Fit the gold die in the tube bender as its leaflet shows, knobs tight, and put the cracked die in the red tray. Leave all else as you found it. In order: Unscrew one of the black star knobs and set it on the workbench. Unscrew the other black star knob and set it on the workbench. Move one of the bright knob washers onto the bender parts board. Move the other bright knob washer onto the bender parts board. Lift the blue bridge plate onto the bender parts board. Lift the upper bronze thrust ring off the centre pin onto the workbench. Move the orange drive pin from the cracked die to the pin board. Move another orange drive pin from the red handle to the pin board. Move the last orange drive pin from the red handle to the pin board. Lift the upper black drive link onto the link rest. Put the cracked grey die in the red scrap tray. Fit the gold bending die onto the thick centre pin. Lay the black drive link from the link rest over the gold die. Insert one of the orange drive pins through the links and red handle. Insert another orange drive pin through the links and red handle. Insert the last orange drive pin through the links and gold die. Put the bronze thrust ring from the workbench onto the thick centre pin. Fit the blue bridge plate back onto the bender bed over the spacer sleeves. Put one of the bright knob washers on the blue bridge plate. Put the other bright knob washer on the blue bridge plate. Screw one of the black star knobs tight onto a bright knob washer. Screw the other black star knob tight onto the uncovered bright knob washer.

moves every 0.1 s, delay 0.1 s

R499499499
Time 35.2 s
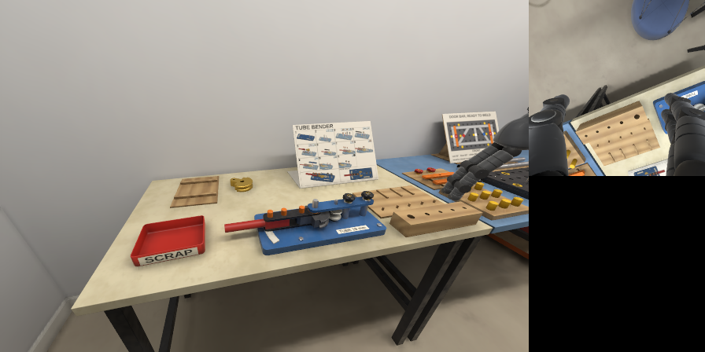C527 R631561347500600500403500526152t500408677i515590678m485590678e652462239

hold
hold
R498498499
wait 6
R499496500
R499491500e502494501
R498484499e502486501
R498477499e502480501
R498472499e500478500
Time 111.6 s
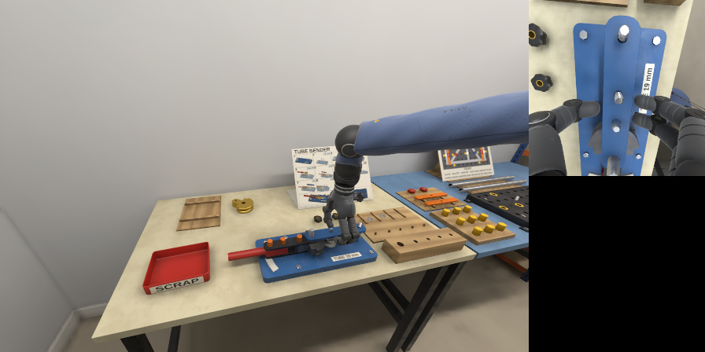C527 R562629389500600498521498402048t500464659i515534661m485535661e635506318

Rt500511500i500489500m500489500
R499499500t500504498i500497498m500497498
Rt500509495i500493496m500494496
Rt500513493i500490494m500490494
R499498499t500512494m500490495
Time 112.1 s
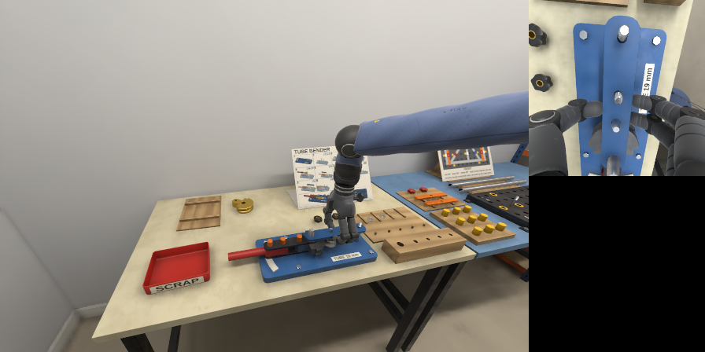C527 R563630389500600498521498402037t500470659i515529661m485529661e635506319

R499490499t500512494i500489495m500489495
R499482499m500489496
R499475499
R498473499
R498474499
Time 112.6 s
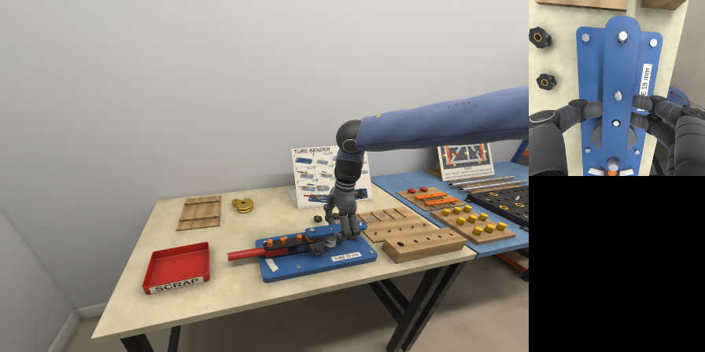C527 R563625389500600498521498402036t500470659i515529660m485529660e635503317

R500474501
R510478507
R522484514e501495496
R537492523e503500497
R548497530e505505499
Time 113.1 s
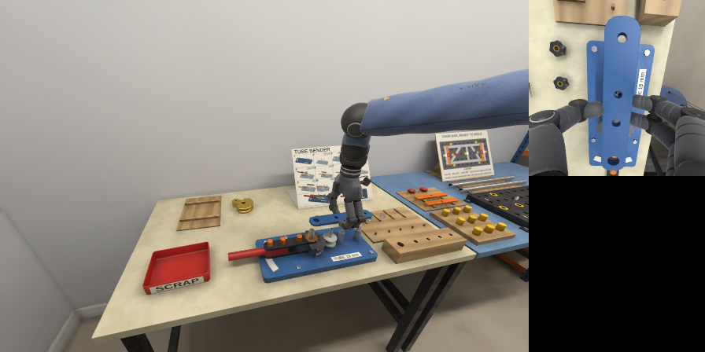C527 R567615392500600498521498402036t500470659i515529660m485529660e636498314

R554502533e505509502
R554505533e503511505
R553508533e500513508
R553510533e498515511
R553512533e496517514
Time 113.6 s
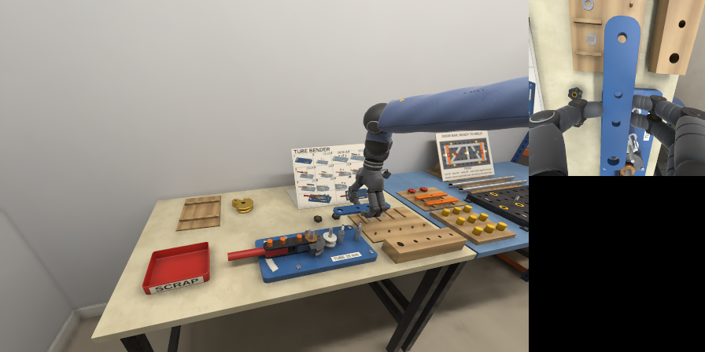C527 R594617409499600497522497402036t500470659i515529660m485529660e637502314

R552515533e493520518
R551519532e491524521
R549523530e489527523
R544529527
R536533524e492541523
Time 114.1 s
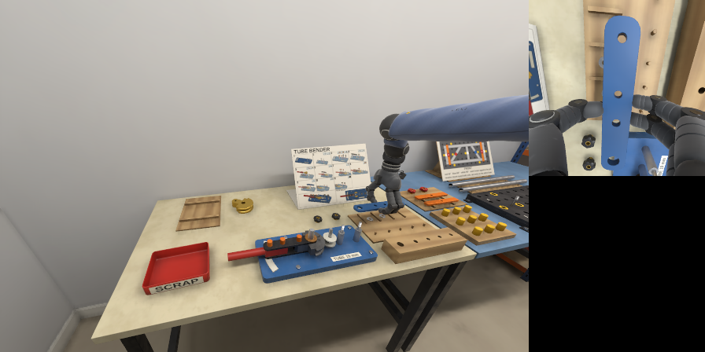C527 R622628427499600497521497402036t500470659i515529660m485529660e634512322

R524532516501500498500e496542519
R513528507
R503518502
R499510499
R497503499
